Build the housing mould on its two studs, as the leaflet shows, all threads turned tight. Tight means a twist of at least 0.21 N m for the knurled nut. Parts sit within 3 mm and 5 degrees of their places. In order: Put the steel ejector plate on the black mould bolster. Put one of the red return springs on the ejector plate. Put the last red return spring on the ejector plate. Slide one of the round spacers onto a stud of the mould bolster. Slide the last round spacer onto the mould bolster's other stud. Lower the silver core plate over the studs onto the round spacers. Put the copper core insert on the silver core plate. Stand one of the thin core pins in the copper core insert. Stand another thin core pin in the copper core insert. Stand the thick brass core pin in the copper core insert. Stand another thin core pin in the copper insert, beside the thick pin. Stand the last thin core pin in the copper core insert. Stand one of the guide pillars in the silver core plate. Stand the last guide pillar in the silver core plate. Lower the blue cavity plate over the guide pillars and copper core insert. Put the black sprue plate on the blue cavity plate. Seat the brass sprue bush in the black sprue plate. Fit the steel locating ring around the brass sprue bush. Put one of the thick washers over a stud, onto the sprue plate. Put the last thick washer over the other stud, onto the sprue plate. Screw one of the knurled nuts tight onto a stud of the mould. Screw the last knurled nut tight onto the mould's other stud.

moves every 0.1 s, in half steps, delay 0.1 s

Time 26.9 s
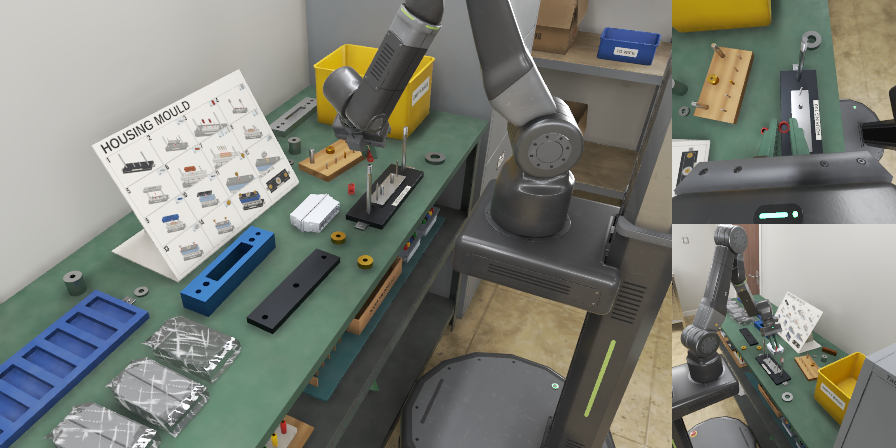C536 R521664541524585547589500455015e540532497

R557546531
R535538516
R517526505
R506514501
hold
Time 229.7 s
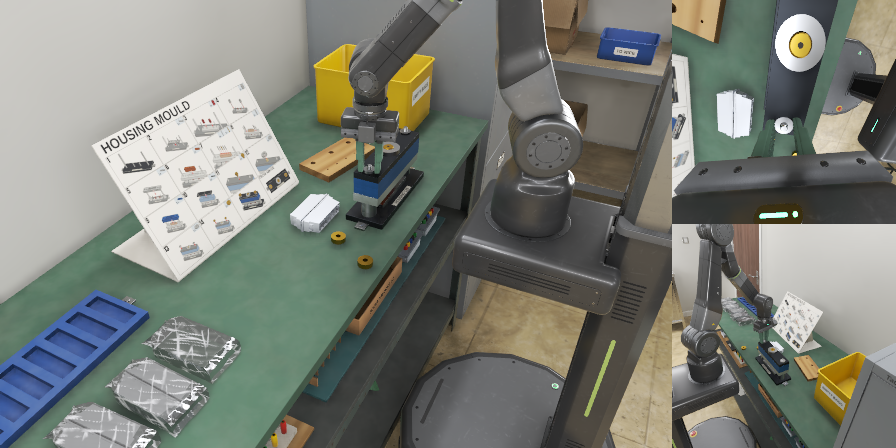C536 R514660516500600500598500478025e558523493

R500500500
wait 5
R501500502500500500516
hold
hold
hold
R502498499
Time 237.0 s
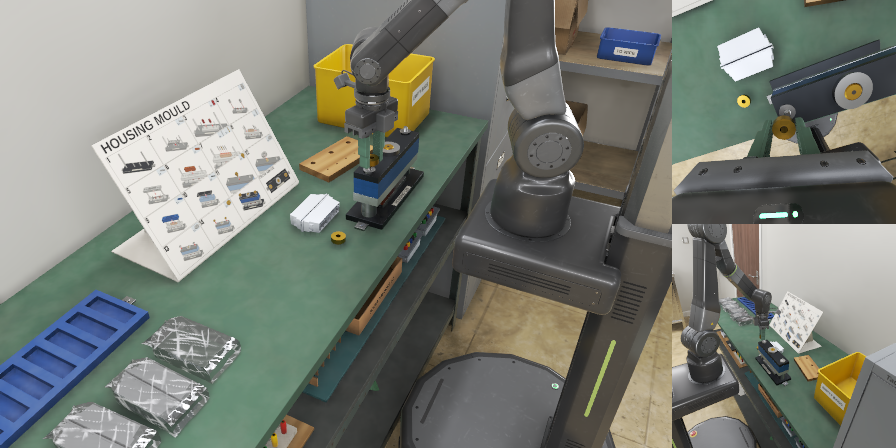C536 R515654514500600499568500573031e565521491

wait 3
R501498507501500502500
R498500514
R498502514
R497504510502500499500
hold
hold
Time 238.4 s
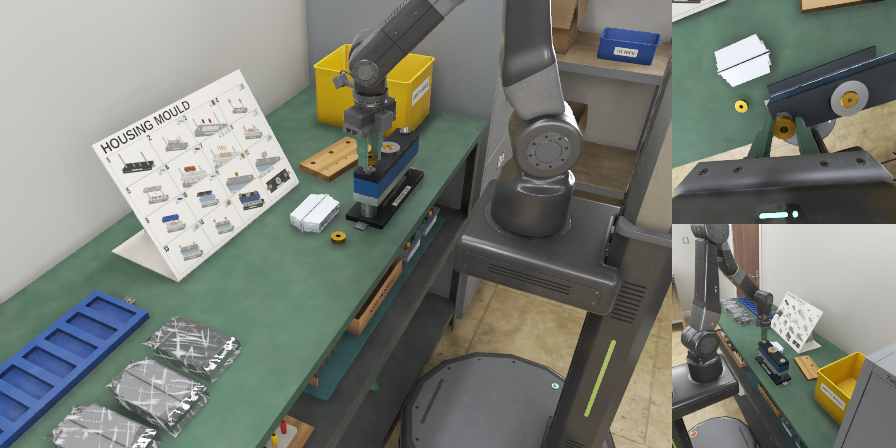C536 R514655516500600500568500573031e563522492

R503508500
R503508500
R502506499
hold
hold
R501502502500546500500
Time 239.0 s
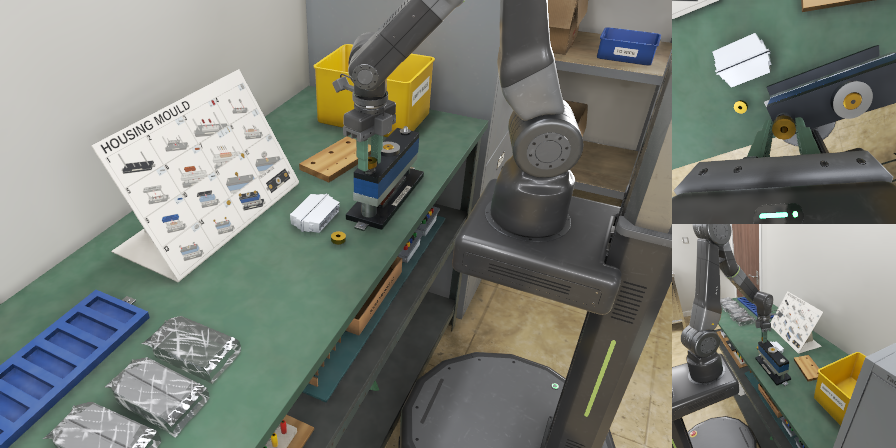C536 R514657516500600500568500573031e561522493

R501502502501592502500
R501502502501610502500
R501502502500612500500
R501502502500610500500
R503502500501610502500
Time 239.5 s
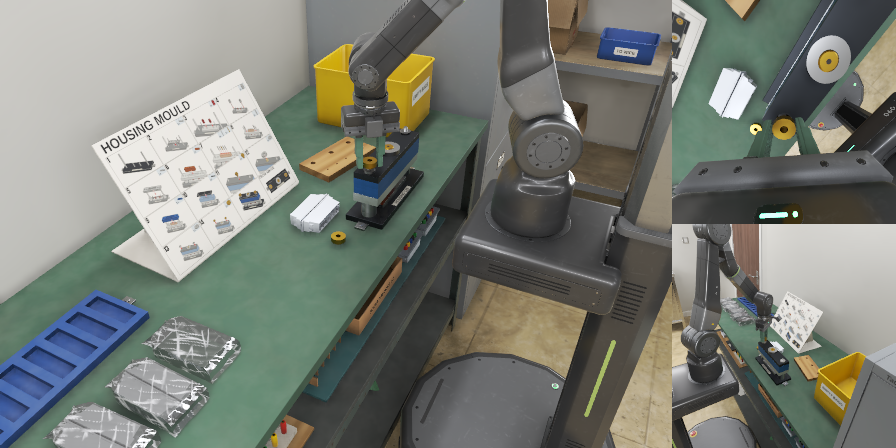C536 R514657516500600500600500496031e561522493

R503502500501612502500
R503502500498612501500
R501502502500612503500
R501502502501610502500
R501502502500610500500
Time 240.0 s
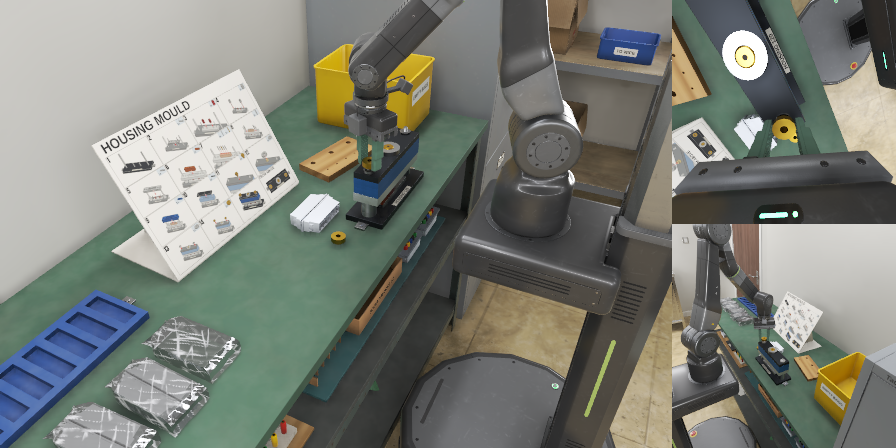C536 R514657516500600500547500412031e561522493

R503502500500612500500
R503502500501612502500
R503502500500612500500
R503502500500612500500
R501502502500610500500
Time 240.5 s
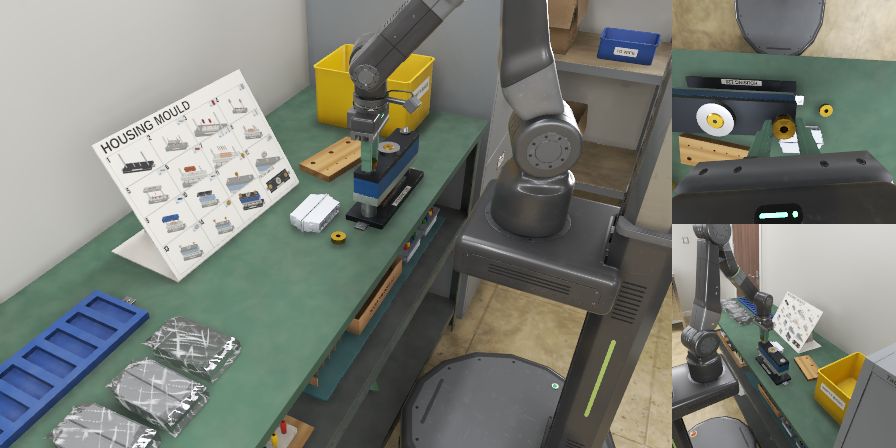C536 R514657516500600500447500415031e562522493

R501502502500610500500
R501502502500612500500
R501502502500612500500
R501502502500612500500
R501502502500610500500
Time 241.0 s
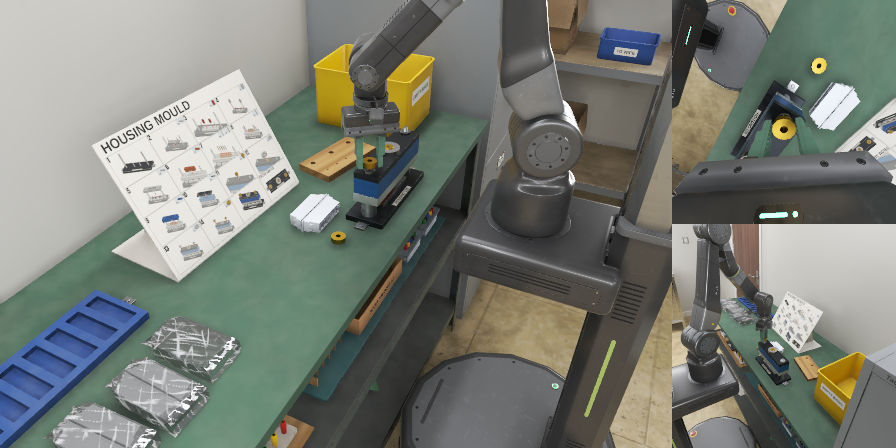C536 R514657516500600500400500503031e561522493

R501502502501610502500
R501502502501612502500
R501502502500612500500
R501502502501612502500
R501502502501604502511
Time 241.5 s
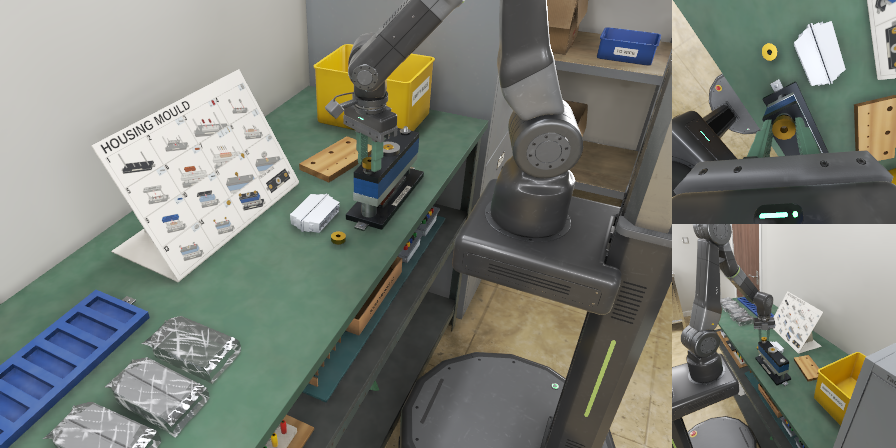C536 R514657516500600500453500588031e561522493

R501502502500564500500
R503502500501522502500
R503502500501504502500
hold
R500500500
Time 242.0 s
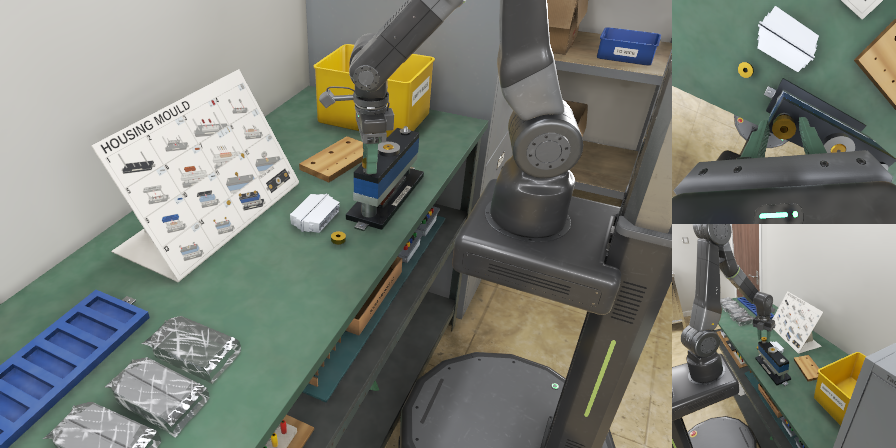C536 R514657516500600500490500599042e561522493

R500498500
hold
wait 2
R502498499500452500500
R502498499500402500500
R501498502500384500500
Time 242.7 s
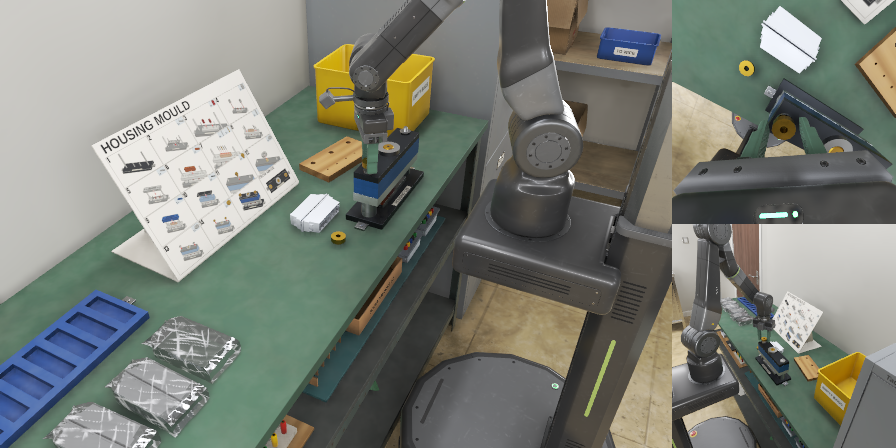C536 R514657516499600500465499594042e561522493

R501500502500384500500
R502500499502384499500
R502500499502382499500
R500500500500382500500
R501500502499384498500
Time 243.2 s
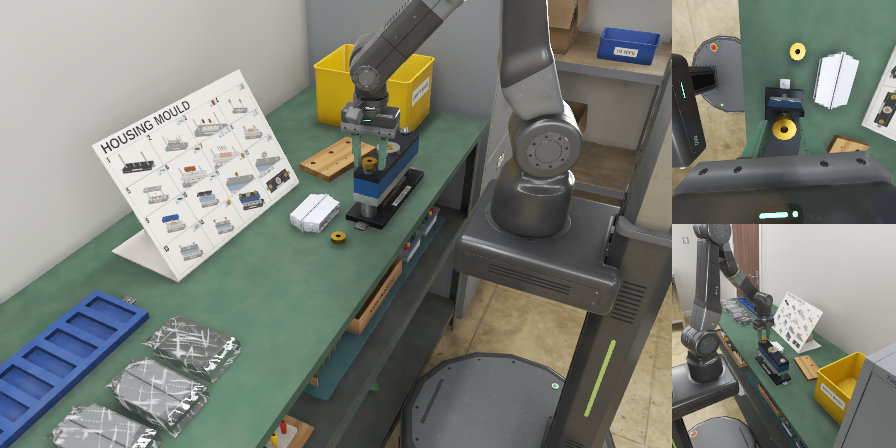C536 R514657516500600501401499510042e561522493

R501498502500384500500
R502498499500384500500
R502500499502384499500
R500500500502382499500
R501500502500382500500
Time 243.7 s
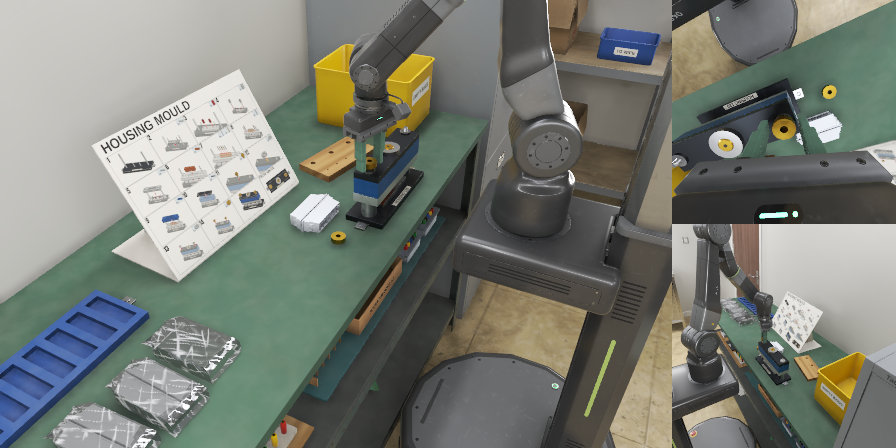C536 R514657516500600501447500415042e561522493

R503500500500384500500
R503498500500384500500
R500498500500384500500
R500500500502384499500
R502500499502382499500
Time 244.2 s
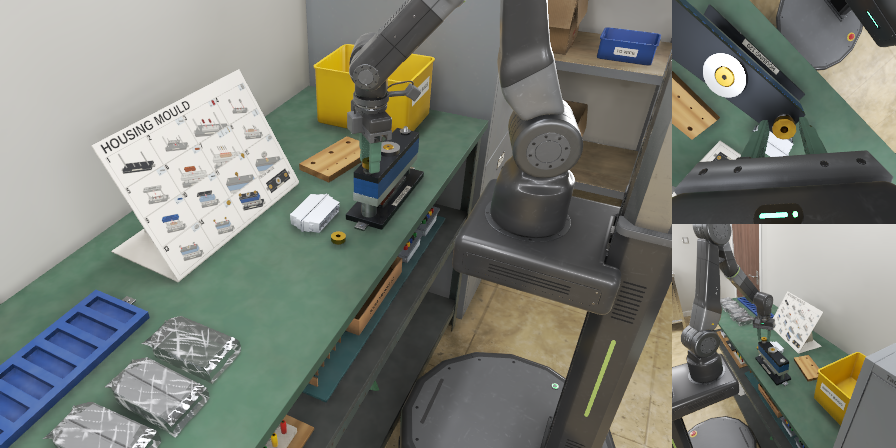C536 R514657517499600500552500415042e561522493

R502500499500382500500
R501500502500384500500
R501500502500384500500
R502498499500384500500
R502498499500384500500
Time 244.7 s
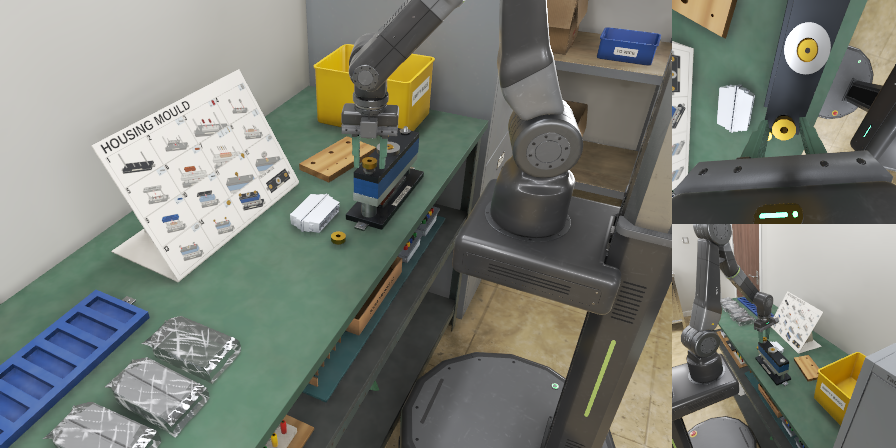C536 R514657517500600500600500510042e561522493

R502500499500382500500
R501500502500382500500
R501500502500392500460
R500498500500434500460
R502498499500476500460
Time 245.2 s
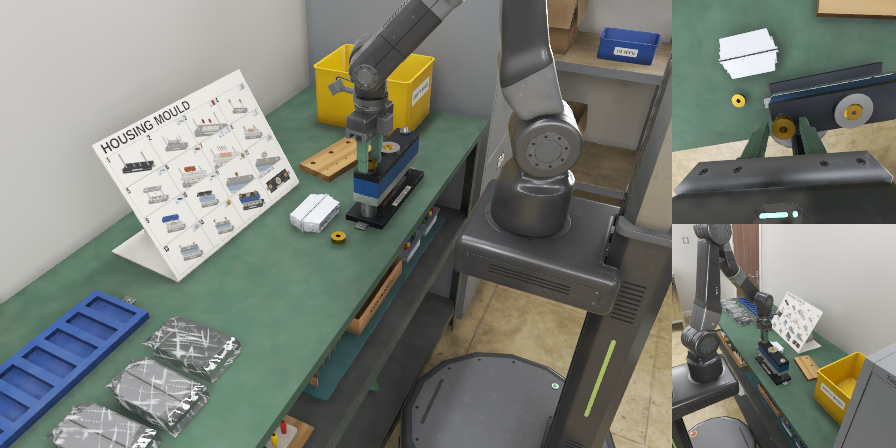C536 R514657517500600500542500591042e561522493

hold
hold
R501500502501502502490
R501500502501500502490
R501500502500500500490
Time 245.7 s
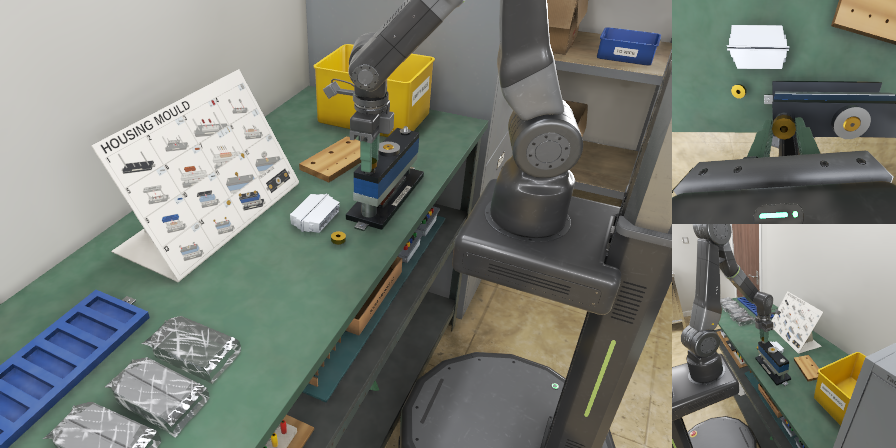C536 R514657516499600500538500592031e562522493

hold
hold
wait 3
R501500502500550500500
R501500502500600500500
R501500502500616500500
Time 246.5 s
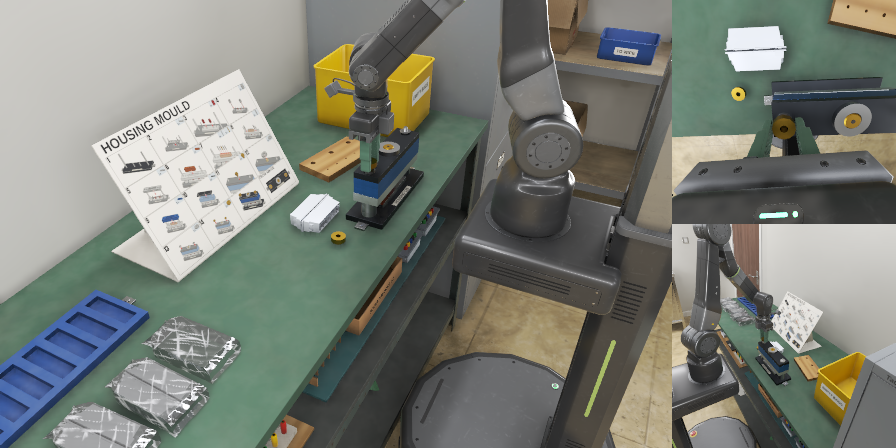C536 R514657516500600500560500580031e561522493

R501500502500618500500
R501500502500618500500
R501500502500618500500
R501500502500618500500
R501500502500618500500
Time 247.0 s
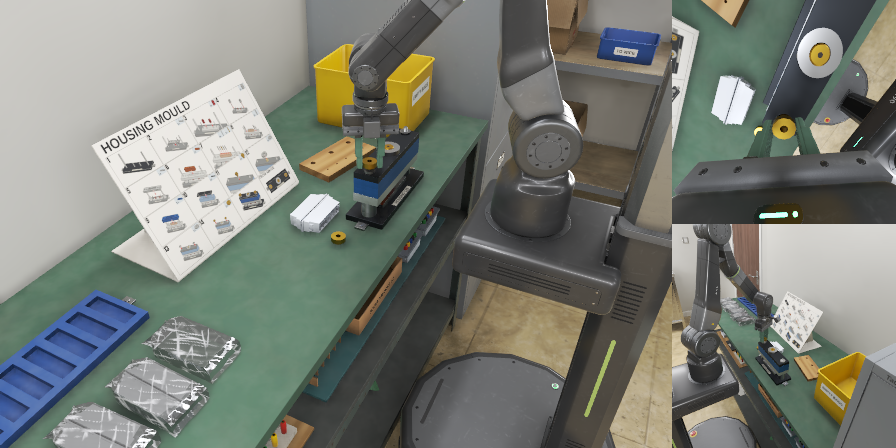C536 R514657516500600500598500482031e561522493

R501500502501618502500
R501500502501618502500
R501500502501618502500
R503500500501618502500
R503500500501618502500
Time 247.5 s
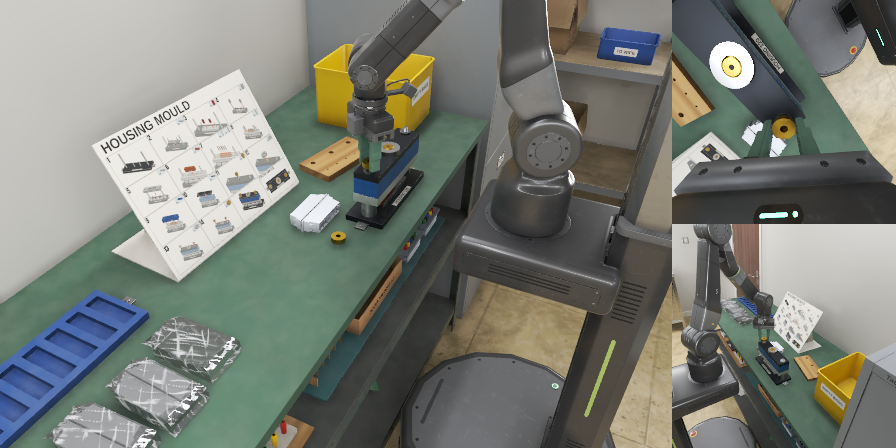C536 R514657516500600500526500403031e561522493

R503500500501616502500
R503500500501616502500
R503500500500616500500
R503500500500616500500
R503500500500618500500
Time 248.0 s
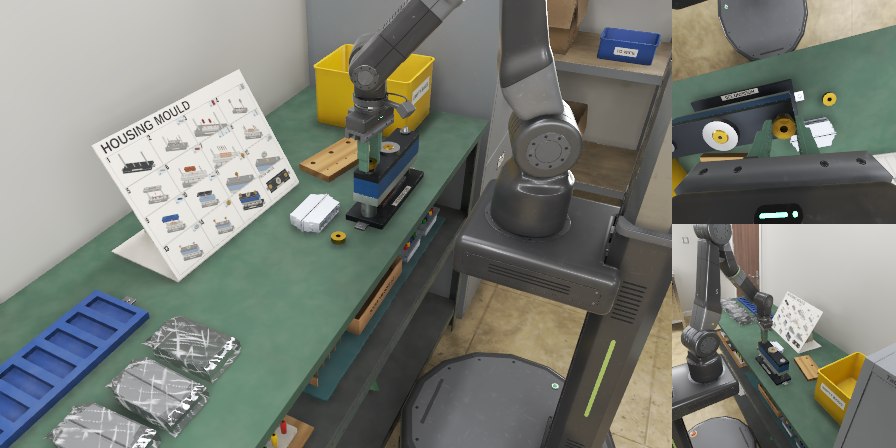C536 R514657516500600500425500434031e561522493

R503500500500618500500
R503500500500618500500
R502500499500616500500
R502500499501616502500
R502500499501618502500
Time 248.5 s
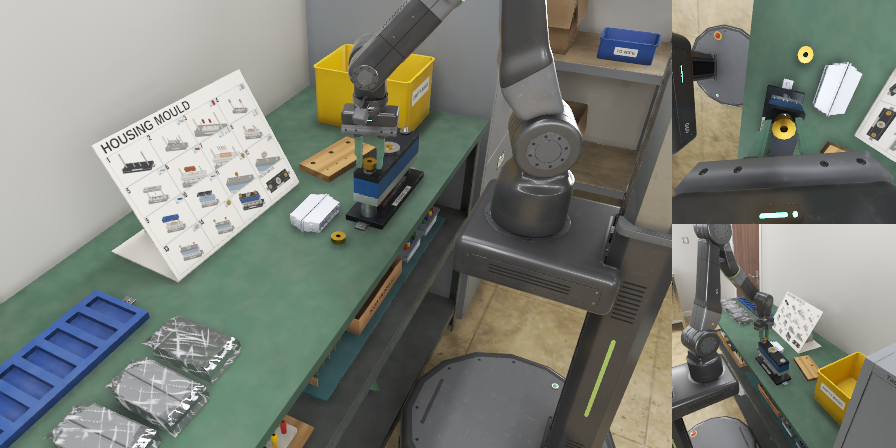C536 R514657516500600500407500538031e561522493

R500500500500618500500
R500500500501616502500
R500500500501608502511
R500500500501568502500
R500500500501524502500
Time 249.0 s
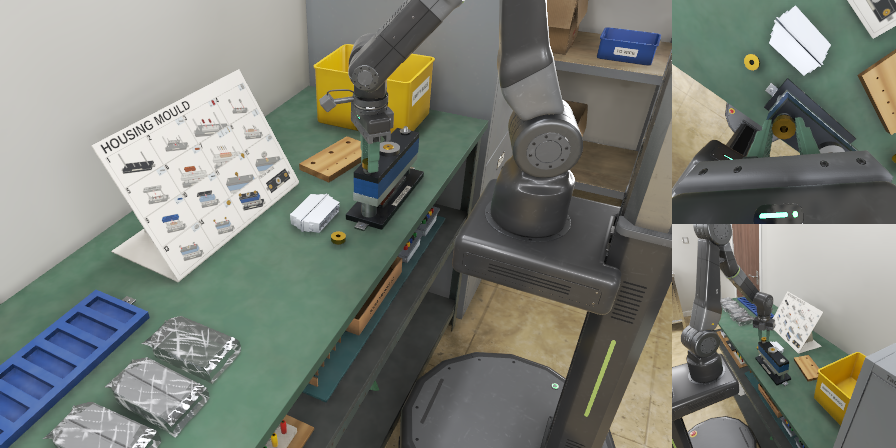C536 R514657516500600500486500599031e561522493

hold
hold
hold
hold
hold
R503500500500450500500
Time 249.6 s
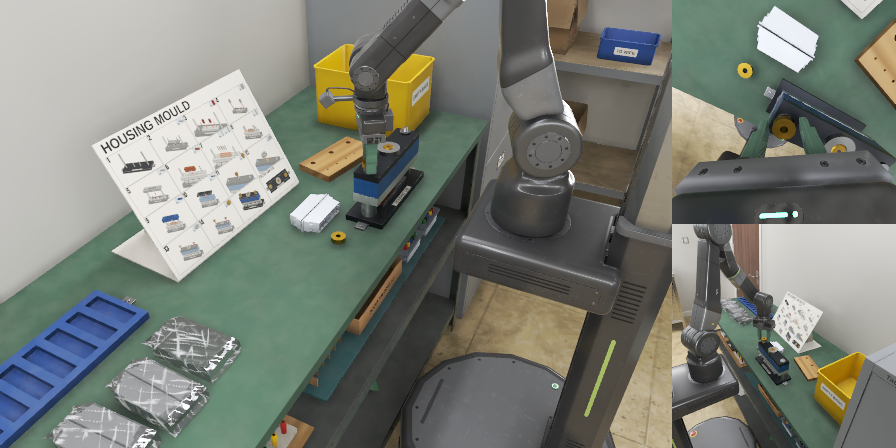C536 R514657516500600501490499600042e561522493

R503500500500402500500
R500498500500386500500
R500498500500384500500
R500500500500382500500
R503500500502382499500
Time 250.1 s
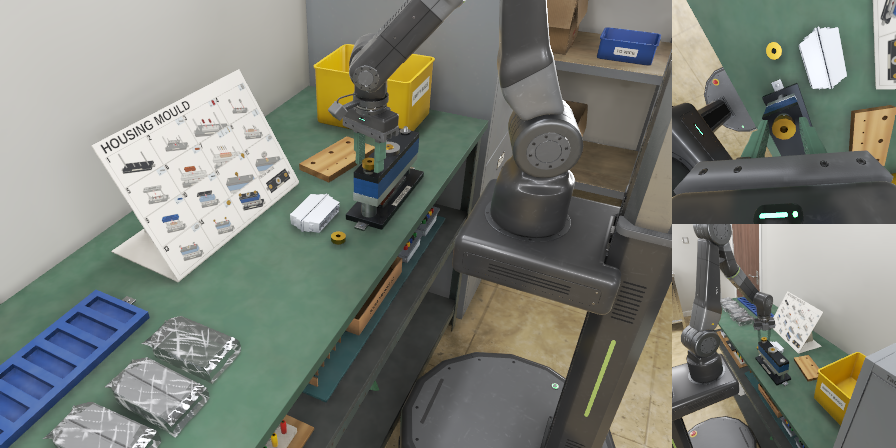C536 R514657516499600500415499552042e561522493

R503500500502384499500
R500500500500384500500
R500500500500384500500
R500498500500382500500
R502498499500382500500
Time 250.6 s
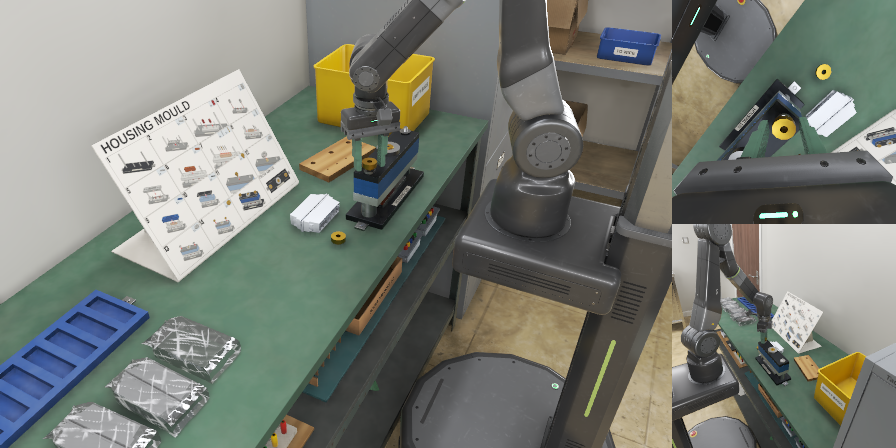C536 R514658516499600501415500447042e561522493

R503500500502384499500
R503500500502384499500
R500500500500384500500
R500498500500384500500
R501498502502382499500
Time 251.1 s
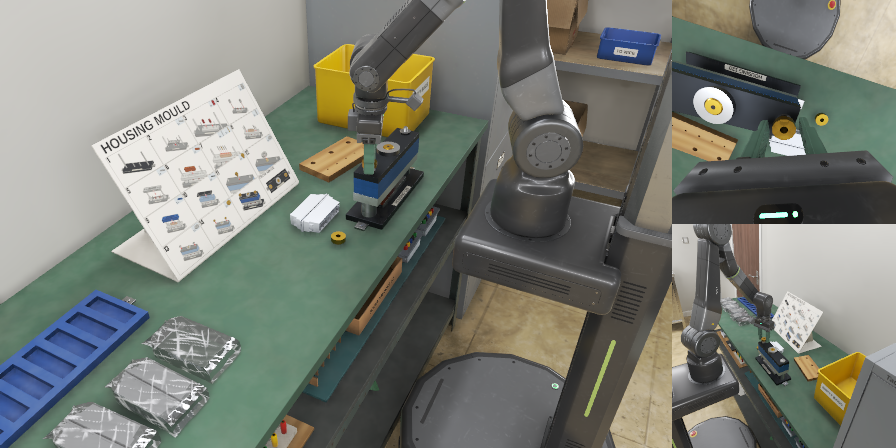C536 R514657516499600500510500401042e561522493

R500500500502382499500
R502500499500384500500
R502500499500384500500
R503500500500384500500
R501500502502382499500
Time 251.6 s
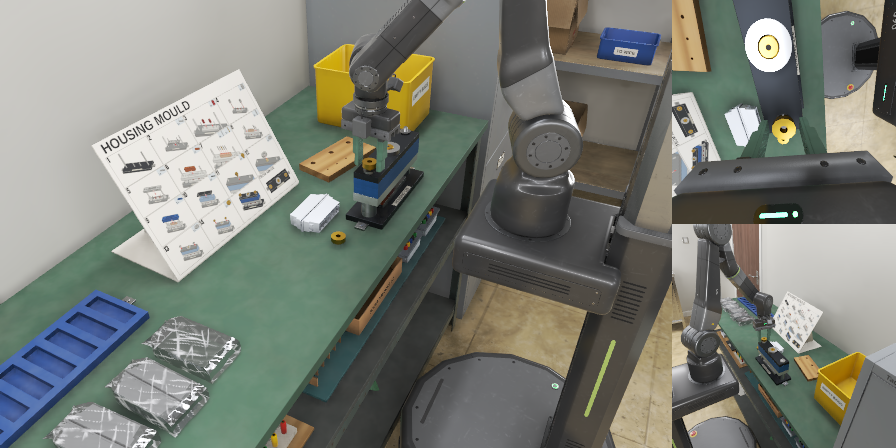C536 R514657516499600500594501466042e561522493

R500498500502382499500
R502498499500384500500
R503500500500384500500
R501500502500384500500
R500500500500392500460
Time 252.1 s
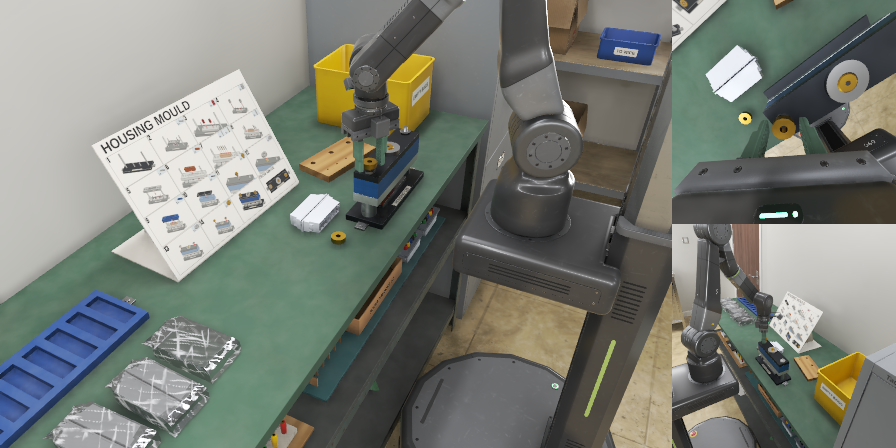C536 R514657516500600501572500569042e561522493

R500498500500432500460
R502498499500476500460
R502500499500496500466
hold
hold
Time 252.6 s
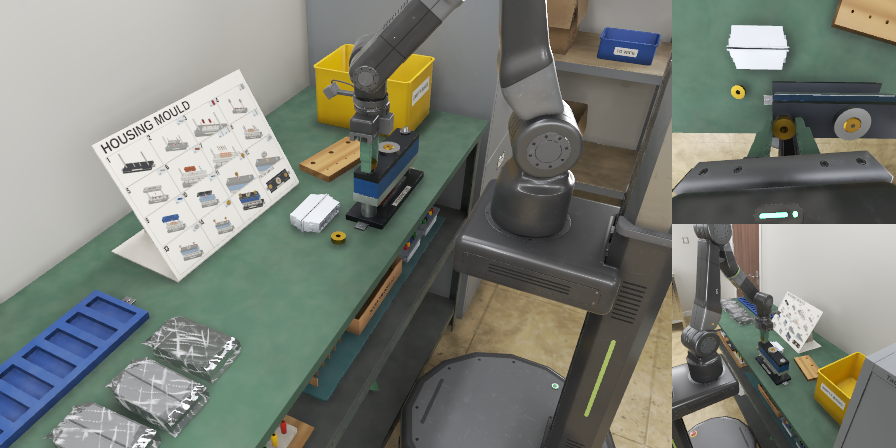C536 R514657516500600501538500593031e561522493

R503500500500550500500
R503500500500600500500
R503500500500616500500
R503500500500616500500
R503500500500616500500
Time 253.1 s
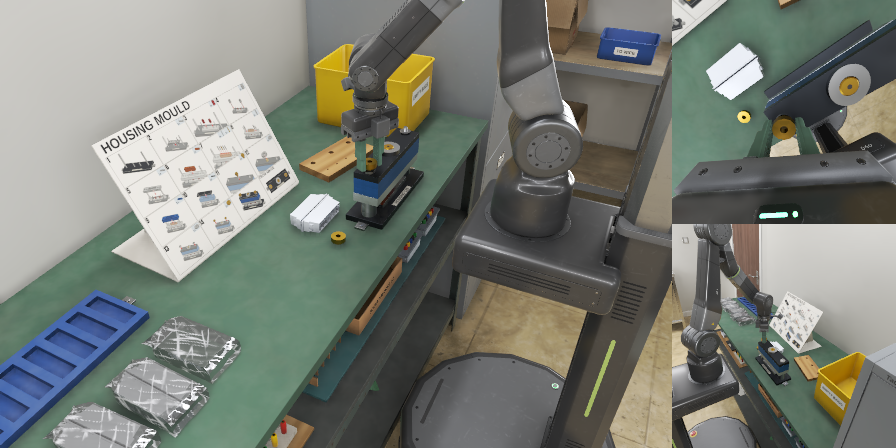C536 R514657516500600500593500536031e561523493

R502500499500618500500
R502500499501618502500
R502500499500616503500
R502500499500616503500
R500500500501618502500
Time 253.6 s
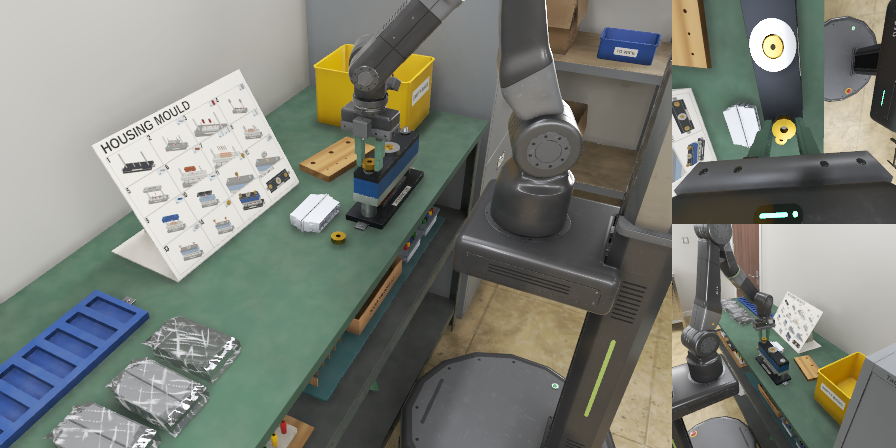C536 R514657516500600500574500432031e561523493

R500500500501618502500
R500500500501616502500
R500500500501616502500
R501500502501618502500
R501500502501618502500
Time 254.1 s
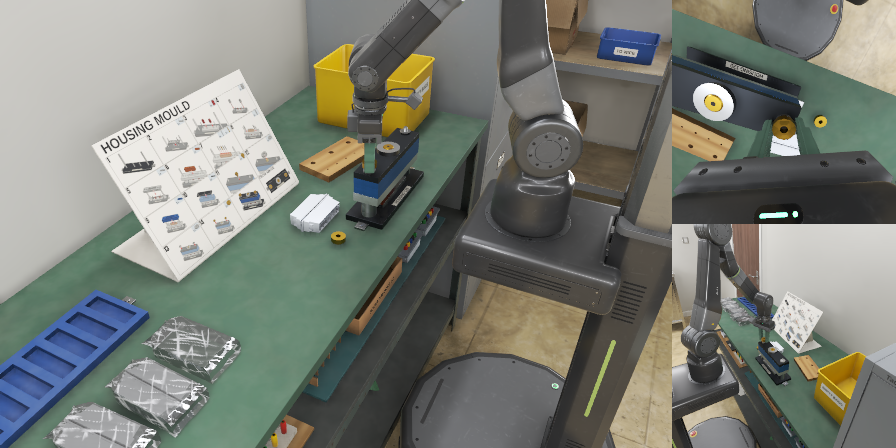C536 R514658516500600500471500404031e561523493

R501500502501616502500
R501500502500616500500
R501500502500618500500
R501500502500618500500
R501500502500616500500
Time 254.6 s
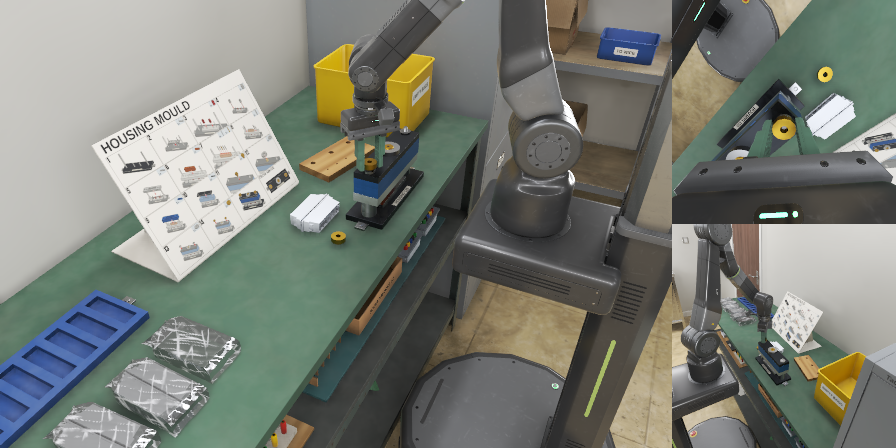C536 R514658516500600500401500484031e561523493

R501500502501616502500
R501500502501618502500
R501500502501618502500
R501500502501616502500
R501500502501616502500
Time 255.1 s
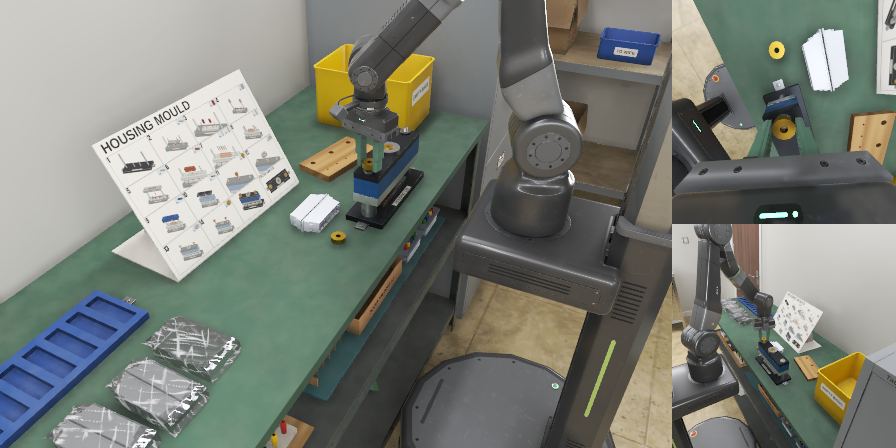C536 R514658516500600500442500581031e560523493

R501500502501608502511
R503500500501568502500
R503500500501524502500
hold
hold
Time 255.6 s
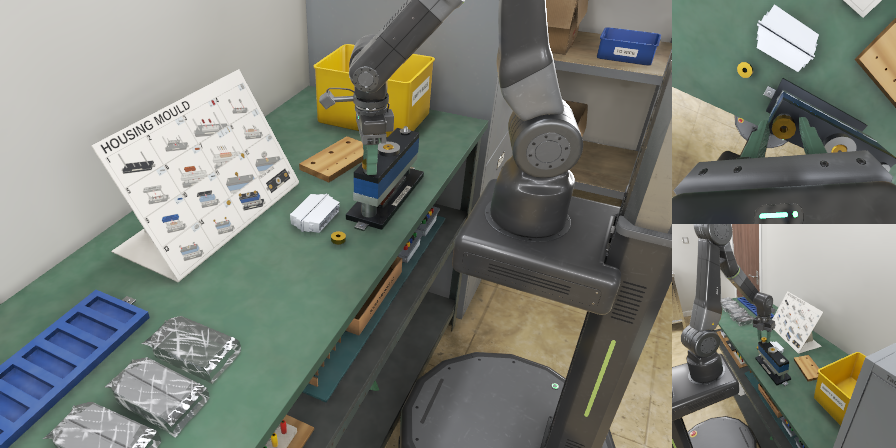C536 R514658516500600500490500600042e561523493

hold
R500498500500450500500
R500498500500400500500
R500500500500386500500
R501500502500384500500
R501500502500382500500
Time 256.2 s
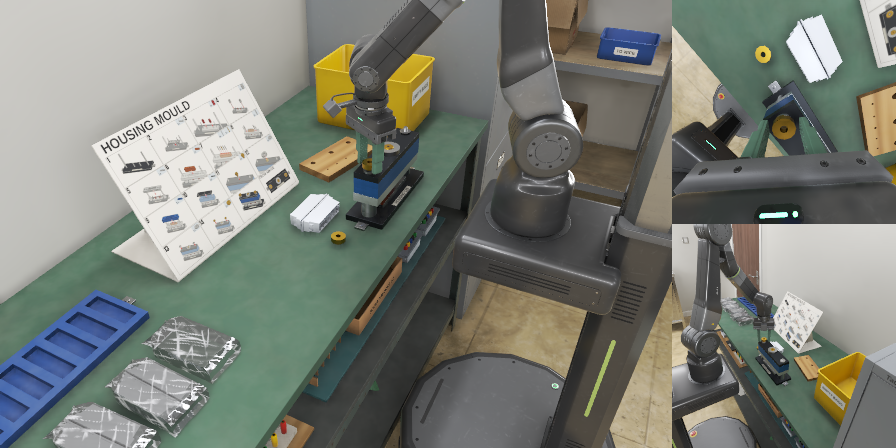C536 R514658516500600500429499570042e561523493

R502498499502384499500
R502500499502384499500
R502500499500384500500
R501500502500384500500
R501498502500382500500
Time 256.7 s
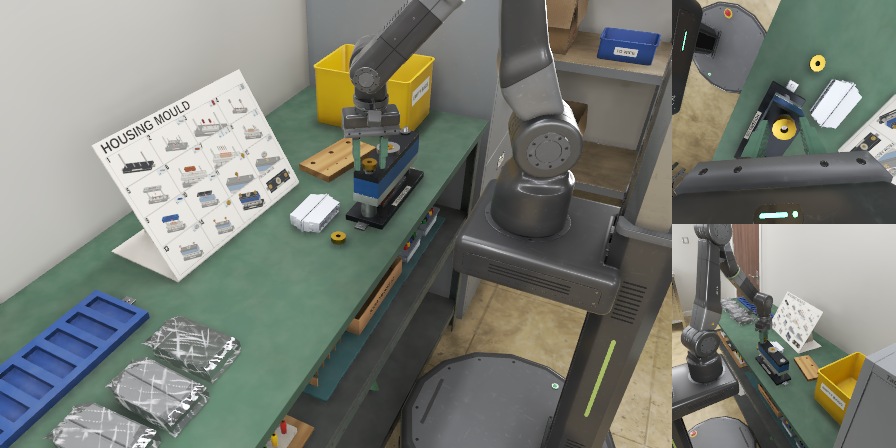C536 R514658516499600501406500467042e561523493

R500498500500382500500
R500500500502384499500
R502500499502384499500
R502500499500382500500
R503498500500382500500
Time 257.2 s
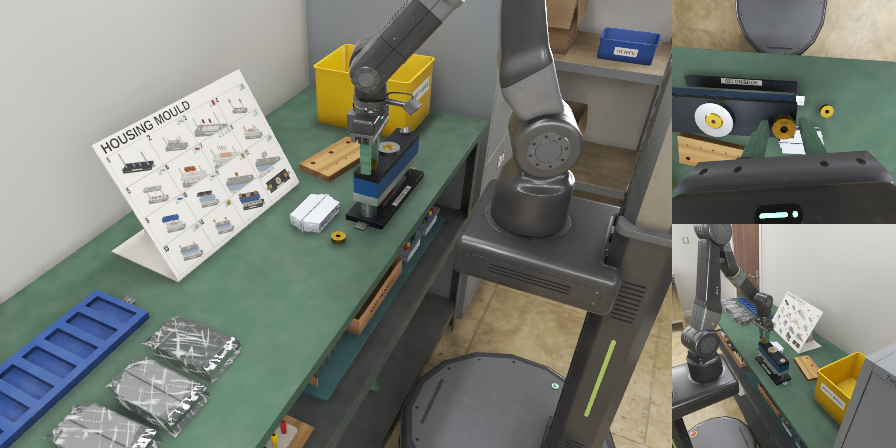C536 R514658516499600501489500401042e561523493

R501498502502384499500
R500500500502384499500
R500500500500384500500
R502500499500384500500
R503500500500384500500
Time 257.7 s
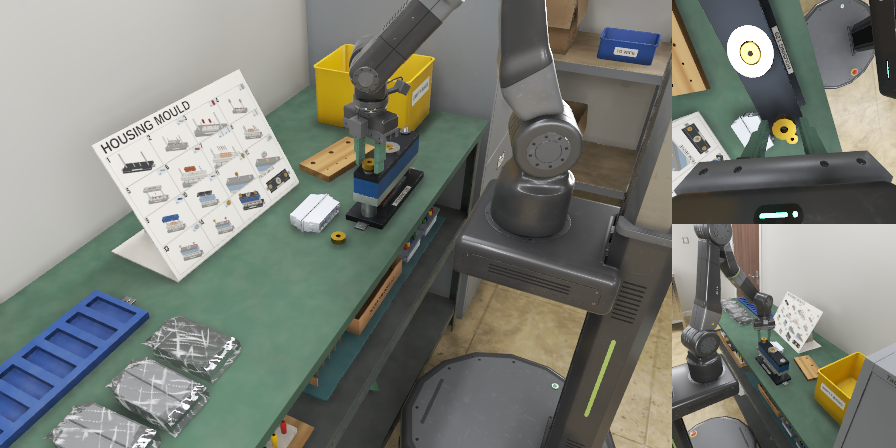C536 R514658516499600500584501446042e561523493

R503500500502382499500
R500498500502382499500
R500498500500384500500
R500500500500384500500
R503500500500384500500
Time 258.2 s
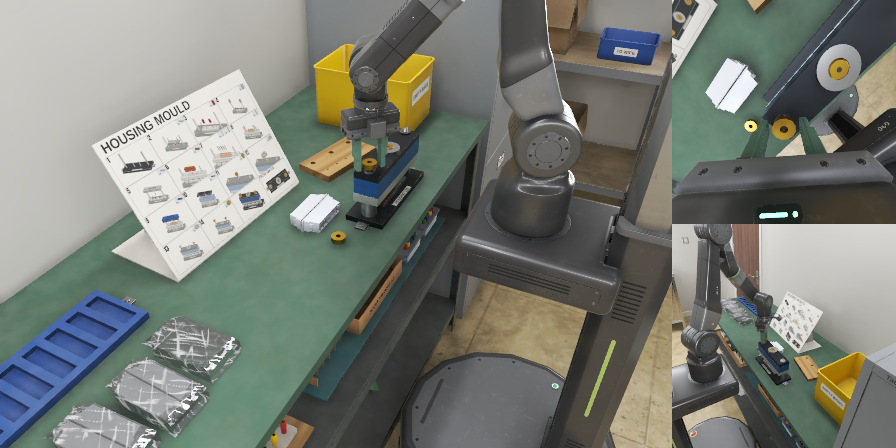C536 R514658516500600500586500552042e561523493

R502500499500390500460
R500498500500432500460
R500498500500478500460
hold
R503500500500500500469
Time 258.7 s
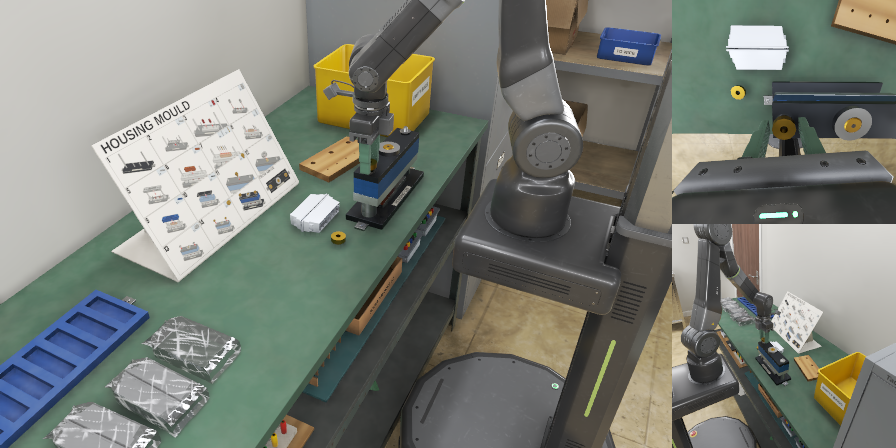C536 R514658516500600500538500592031e561523493

hold
hold
hold
R503500500500550500500
R503500500500600500500
R503500500500614500500
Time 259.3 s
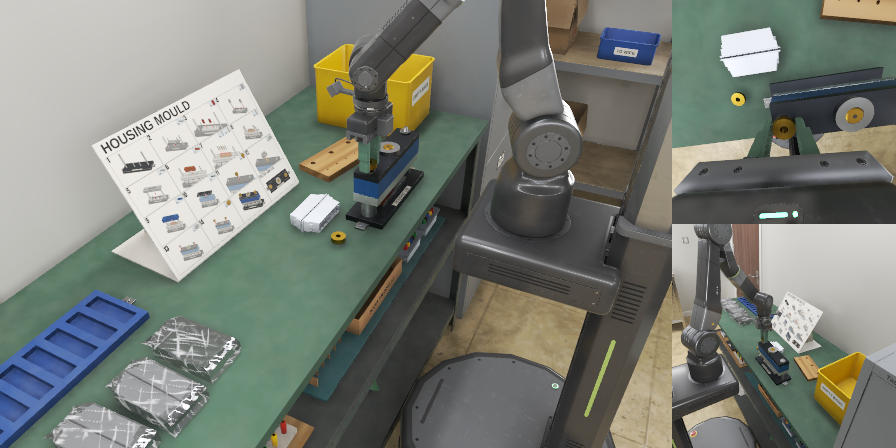C536 R514658516500600501569500572031e561523493

R503500500500616500500
R502500499500618500500
R502500499500616500500
R502500499498616501500
R502500499500618503500
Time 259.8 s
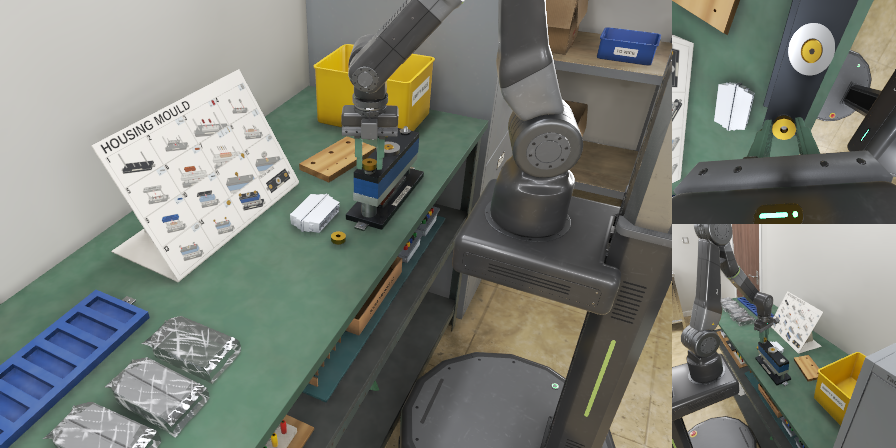C536 R514658516500600500596500471031e560523493

R502500499501618502500
R500500500501616502500
R500500500501616502500
R500500500501618502500
R500500500501618502500
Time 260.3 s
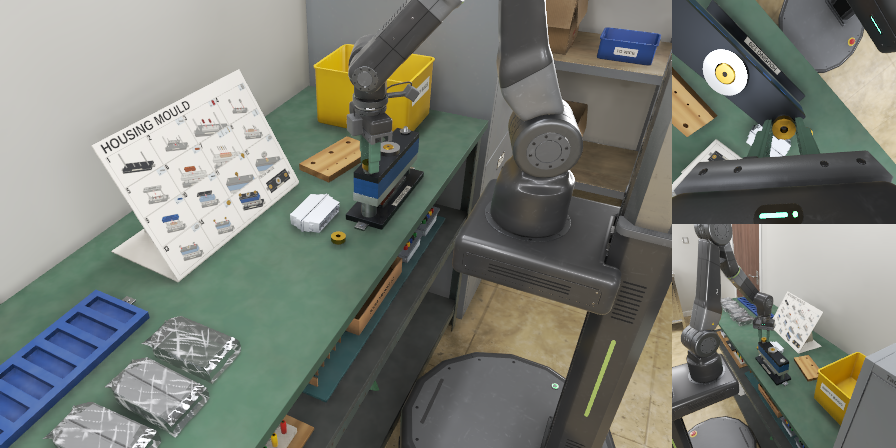C536 R514658516500600500515500401031e560523493

R500500500501616502500
R501500502501616502500
R501500502501618502500
R501500502501618502500
R501500502500616500500
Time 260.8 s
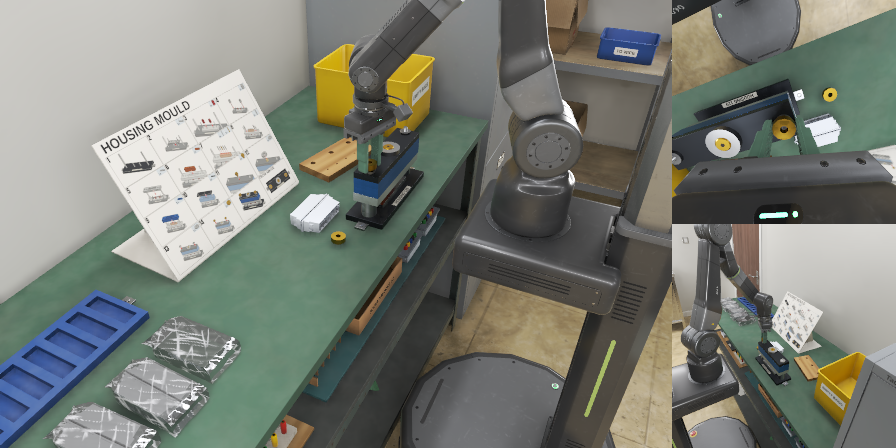C536 R514658516500600500418500443031e560523493

R501500502500616500500
R501500502500618500500
R501500502500618500500
R501500502500616500500
R501500502500616500500
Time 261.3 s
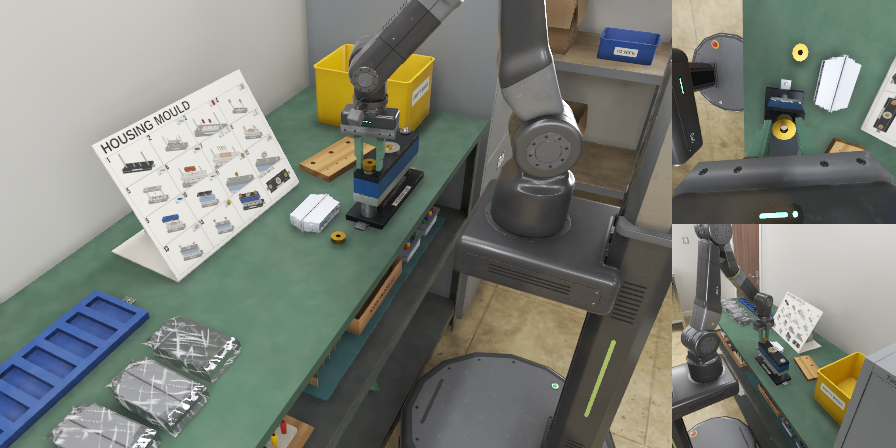C536 R514658516500600500412500548031e560523493

R501500502501618502500
R501500502501618502500
R503500500501608502511
R503500500501566502500
R503500500501524502500
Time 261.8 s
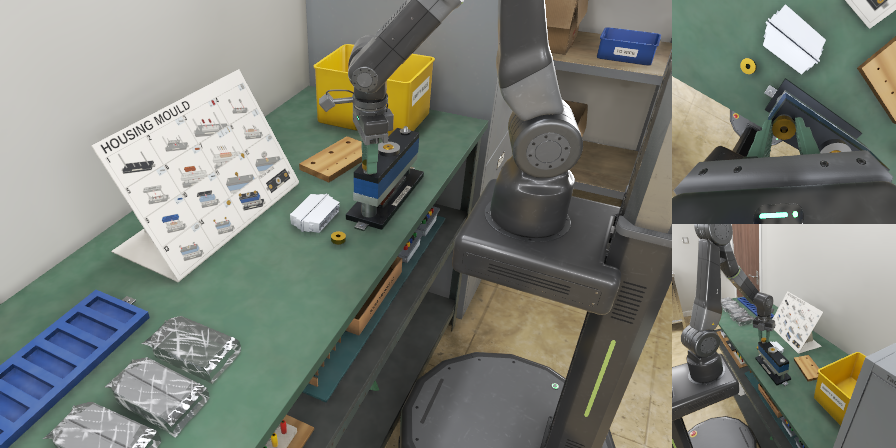C536 R514658516500600500489500599031e560523493

hold
hold
hold
R500500500500452500500
R500500500500406500500
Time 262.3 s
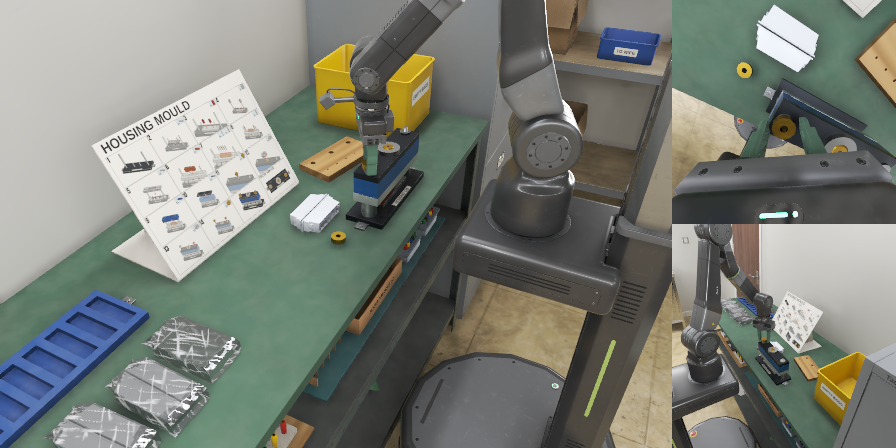C536 R514658516500600500476499597042e560523493

R500498500500392500500
R501498502500392500500
R501500502500392500500
R502500499502390499500
R502500499502390499500
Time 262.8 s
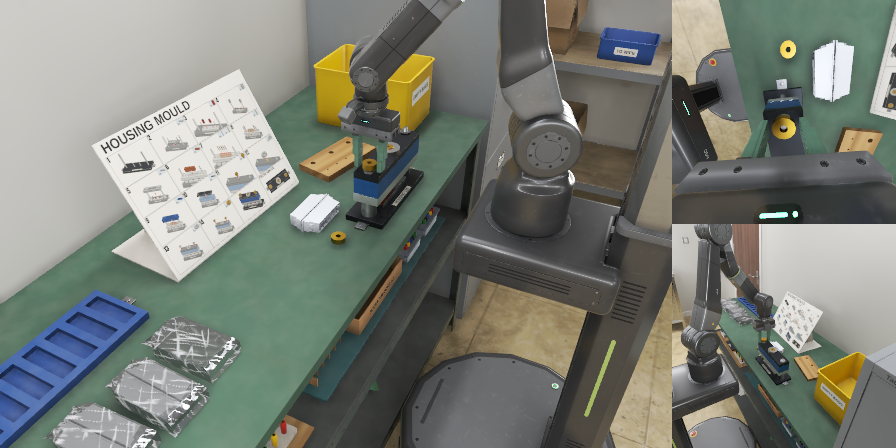C536 R514658516500600501404499529042e560523493

R502500499500390500500
R501498502500392500500
R501498502500392500500
R500500500500390500500
R502500499502390499500
